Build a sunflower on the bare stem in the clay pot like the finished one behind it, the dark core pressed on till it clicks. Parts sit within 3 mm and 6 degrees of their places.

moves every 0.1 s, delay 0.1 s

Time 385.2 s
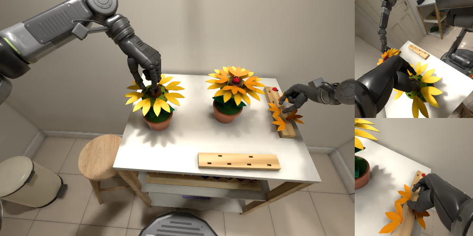C553 R605621358471596502508500600017t515524625i515569626m507544574r490541566l478539559e630542263 L479583344499599489408503538007t515469624i515438625m507456574r490460566l478461559e405548309 E505549

hold
hold
hold
R499506500
R499514501e499513504
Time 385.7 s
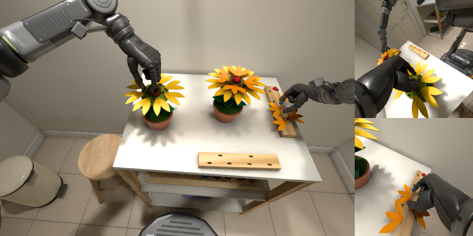C553 R605621358471596502508500600017t515524625i515569626m507544574r490541566l478539559e631542263 L479583344499599489408503538007t515469624i515438625m507456574r490460566l478461559e405547309 E505549

R499517501e500517502
R500514500
R500508499
R499501499
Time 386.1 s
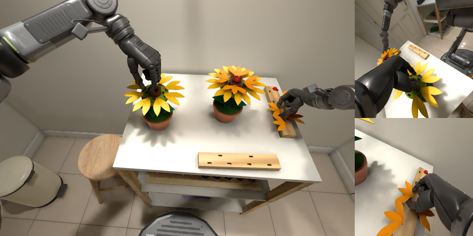C553 R605628359471596502508500600017t515524625i515569626m507544574r490541566l478539559e630547264 L479583344499599489408503538007t515469624i515438625m507456574r490460566l478461559e404548309 E505549

hold
Rt500505500i500497500
Rt500507500i500491500
Rt500507500i501489500
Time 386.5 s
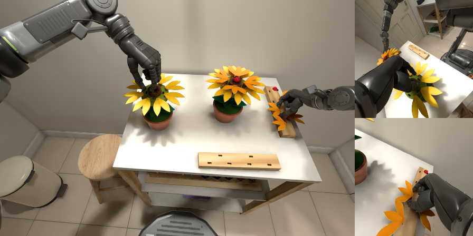C553 R605628359471596502508500600014t515527625i515567626m507544574r490541566l478539559e630548264 L479583344499599489408503538007t515469624i515438625m507456574r490460566l478461559e405548309 E505549

R499499499t500506500i500494500e500503500
Rt500506500i501496500e500503500
Rt500503499i500497499
Rm500500499r500500499l500500499
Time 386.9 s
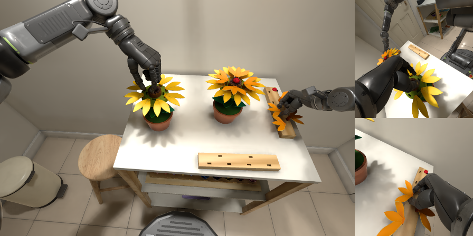C553 R605629359471596502508500600003t515534625i516559626m507543574r490541566l478539559e630549264 L479584345499599489408503538007t515469624i515438625m507456574r490460566l478461559e405548309 E505549

Ri500497499m500500498r500500498
hold
hold
R500498499500500504500m500500499l501500499 L492492499500493500500
R502497499501500507500 L485486498501486500500
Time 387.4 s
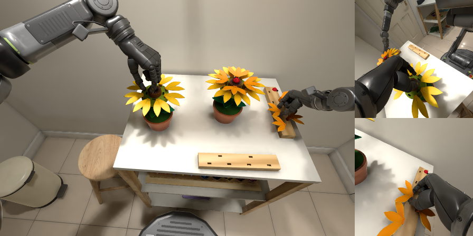C553 R605629359471596502508500600003t515533624i516558625m507544573r490541564l478539558e630549264 L479584345499599489408503538007t515469624i515438625m507456574r490460566l478461559e405548309 E505549

R502496499 L477484498502481500500
R499494499501500502500 L474486498502480500500
R498491499 L472491498501480500500
R499489499 L471495499501480500500
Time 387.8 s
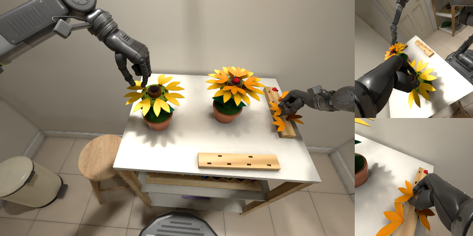C553 R605628359464593503508500600003t515533624i516557625m507544572r490541564l479539558e631551262 L471578344501600491401502516007t515469624i515438625m507456574r490460566l478461559e395546302 E505549

R500487500 L471499499501479500500
R500483499500499500500 L472501498502479500500
R499473498500495500500 L472505498502480500500
R499463497500490500500 L473508498501480501500
